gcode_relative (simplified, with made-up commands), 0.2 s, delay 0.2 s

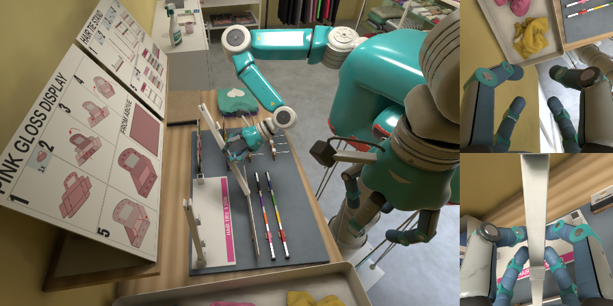R 433 -320 242, 76 -37 -54, -57 4 -82, 23, tips 0 -18 120, 18 0 121, 0 19 121, -18 0 121. L 503 141 552, 0 0 -100, 0 -100 0, 42, tips 0 28 123, 28 0 123, 0 -28 123, -28 0 123. Base. Camera 750 185 861, -37 -58 -72, -82 57 -3

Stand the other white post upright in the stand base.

T1 G91 G1 X20.4 Y-32.8 Z5.8 A-11.9 B-2.4 C2.3 S8.0
T1 M100 (index) -0.1 1.0 -0.1
T1 M100 (ring) 0.0 1.0 0.0
T2 G91 G1 X0.0 Y0.0 Z0.0 A0.0 B0.0 C0.0 S42.0
